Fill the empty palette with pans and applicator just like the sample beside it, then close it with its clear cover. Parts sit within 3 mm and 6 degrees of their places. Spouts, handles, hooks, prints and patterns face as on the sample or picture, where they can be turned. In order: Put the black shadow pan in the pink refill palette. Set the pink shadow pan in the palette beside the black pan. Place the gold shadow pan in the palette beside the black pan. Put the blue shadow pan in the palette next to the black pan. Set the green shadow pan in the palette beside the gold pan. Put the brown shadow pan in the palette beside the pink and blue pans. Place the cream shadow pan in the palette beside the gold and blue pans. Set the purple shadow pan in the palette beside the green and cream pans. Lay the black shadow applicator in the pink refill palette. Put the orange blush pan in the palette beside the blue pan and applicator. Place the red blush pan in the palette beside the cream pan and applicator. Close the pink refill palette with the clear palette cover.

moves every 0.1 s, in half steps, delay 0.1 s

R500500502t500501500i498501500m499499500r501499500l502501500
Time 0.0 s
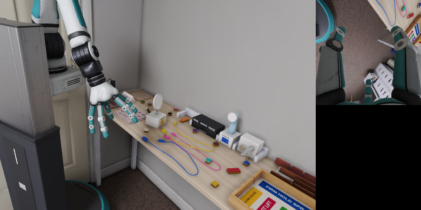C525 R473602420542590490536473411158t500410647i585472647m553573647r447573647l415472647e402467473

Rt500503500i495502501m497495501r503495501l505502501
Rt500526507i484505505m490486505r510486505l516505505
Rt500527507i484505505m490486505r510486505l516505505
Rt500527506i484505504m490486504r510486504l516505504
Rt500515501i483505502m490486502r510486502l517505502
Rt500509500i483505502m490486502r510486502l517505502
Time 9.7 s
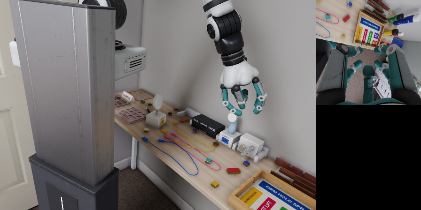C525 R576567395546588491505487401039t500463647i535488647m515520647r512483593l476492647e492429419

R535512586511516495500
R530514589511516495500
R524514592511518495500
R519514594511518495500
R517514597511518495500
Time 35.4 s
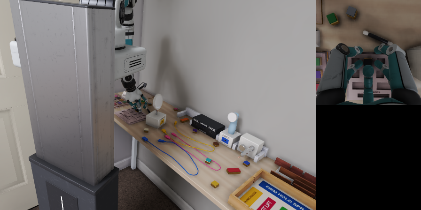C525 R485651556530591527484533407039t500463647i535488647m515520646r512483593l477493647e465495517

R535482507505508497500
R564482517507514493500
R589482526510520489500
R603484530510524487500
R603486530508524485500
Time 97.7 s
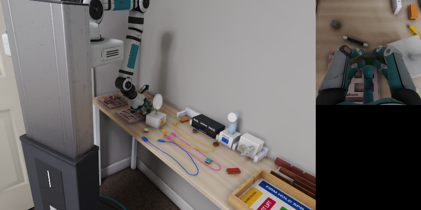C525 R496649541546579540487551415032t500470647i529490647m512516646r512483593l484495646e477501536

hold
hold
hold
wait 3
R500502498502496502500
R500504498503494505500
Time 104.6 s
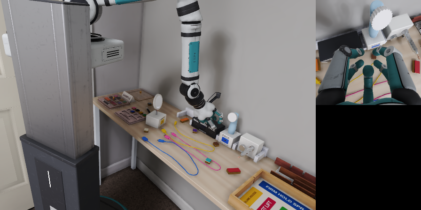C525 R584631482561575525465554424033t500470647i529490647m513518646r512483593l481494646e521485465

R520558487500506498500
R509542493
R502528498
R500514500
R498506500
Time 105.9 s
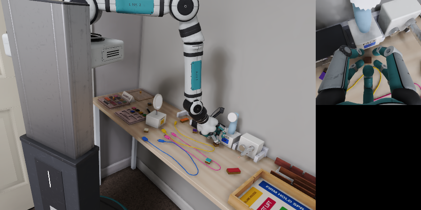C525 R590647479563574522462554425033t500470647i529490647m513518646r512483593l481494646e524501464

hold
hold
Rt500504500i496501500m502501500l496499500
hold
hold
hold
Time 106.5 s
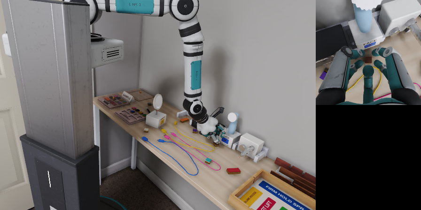C525 R589647479563574522462554425032t500473647i526491647m514519646r512483593l478493646e524501464

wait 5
R500510500
R502520502
R504528503
R502528502
R500522500
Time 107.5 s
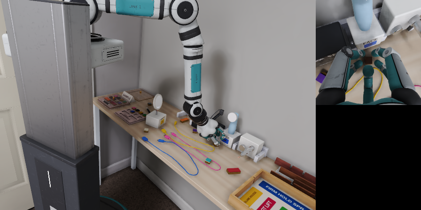C525 R590651480563575522462554425032t500474647i525491647m515519646r512483593l477493646e525505464

R498514500
R498506498
hold
hold
R498498500
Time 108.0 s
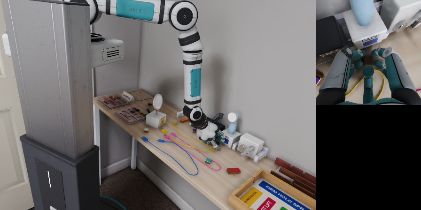C525 R591655480563574522462554425032t500474647i525491647m515519646r512483593l477493646e525509464

Rm496495500l506502500
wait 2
Rm498498500
hold
Rm498499500l503501500
Rm497498499
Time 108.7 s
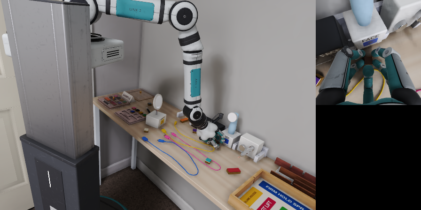C525 R591655480563574522462554425028t500474647i525491647m512515647r512483593l482494647e525510464

Rm496498499l504502499
Rm496498498l504502498
Rl505502497
hold
hold
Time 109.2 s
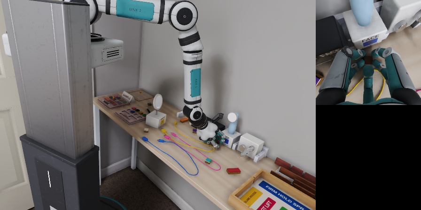C525 R591655480563574522462554425028t500474647i525491647m511515647r512483593l483494647e525510464

R496488501
R494476503
R489456509500498498500
R479442517
R467428534500496500500
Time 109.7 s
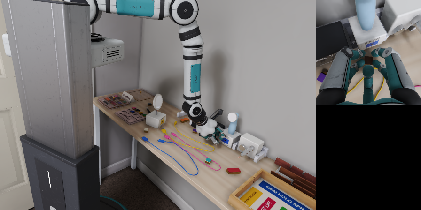C525 R589648481563574522463555425028t500474647i525491647m511516647r512483593l483494647e525505465

R455422548498494500500
R451422562498492500500
R450428572500492500500
R451436580500492500500
R450444584498490502500
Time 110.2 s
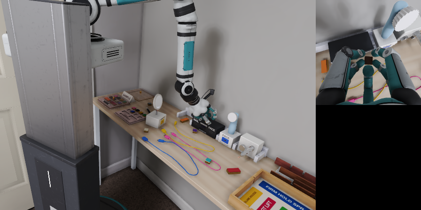C525 R577629497562574525467554422028t500474647i525491647m511516647r512483593l483494647e519484475

R452450588498490502500
R451456590498490502500
R447466590498490502500
R441472589497488504500
R436478584497488504500
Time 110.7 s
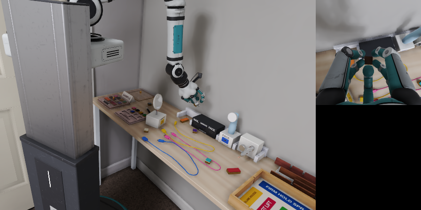C525 R564618521558576529474551418028t500474647i525491647m511516647r512483593l483494647e508472491

R433482580497488504500
R427486575497488504500
R423488572497490504500
R420494566498490502500
R417498561498490502500
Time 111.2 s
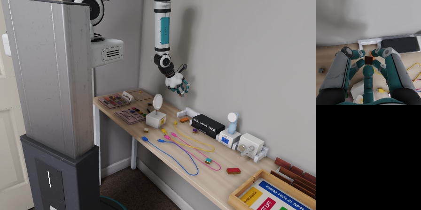C525 R545614542553579532481548414028t500474647i525491647m511516647r512483593l483494647e496466506

R415500557498490502500
R416502551498490502500
R415506545500492502500
R414510539500492500500
R411518528500494498500
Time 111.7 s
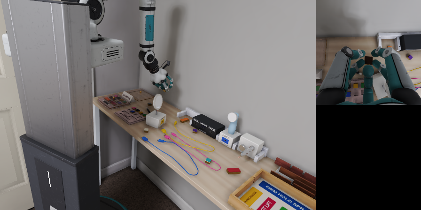C525 R522615557549580535487546412028t500474647i525491647m511516647r512483593l484494647e482465519

R411526518502494498500
R412534508502496498500
R415540500503496496500
R416546493
R419550489504498499500
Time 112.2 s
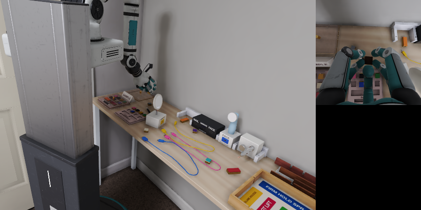C525 R498624561550578538493547412028t500474647i525491647m511516647r512483593l484494647e467472532

R423550485505498497500
R426550484503498496500
R430552482502498498500
R434556483502498498500
R444556484502498498500
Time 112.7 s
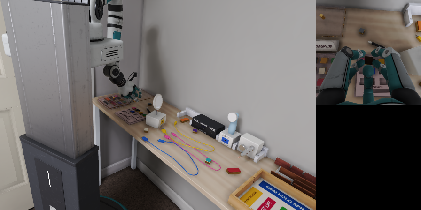C525 R478638557551576541495550413028t500474647i525491647m511516647r512483593l484494647e449488543

R455552488502498498500
R473542492
R487528494
R497514495
R498506498
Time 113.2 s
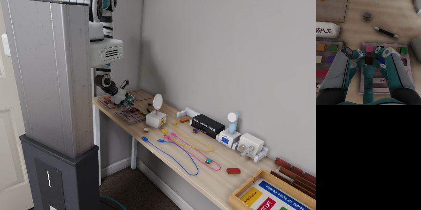C525 R469650556552574542496551414028t500474647i525491647m511516647r512483593l484494647e437503546

hold
hold
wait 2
R503498496
R505500497
R505500497
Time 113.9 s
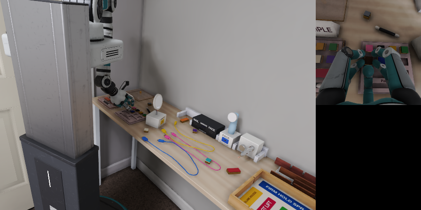C525 R469650555552575542496551414028t500474647i525491647m511516647r512483593l484494647e437503546

hold
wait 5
R500500498498500498500
R500502498499498496500
R500504498498496498500
R500504498498496498500
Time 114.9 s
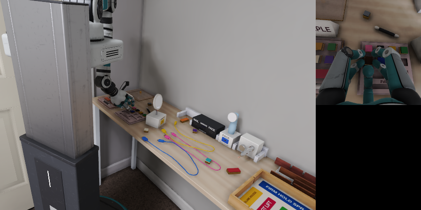C525 R469651555553574541498550413028t500474647i525491647m511516647r512483593l484494647e437504547

R500504498498498498500
R500502498498498498500
R501502496
hold
hold
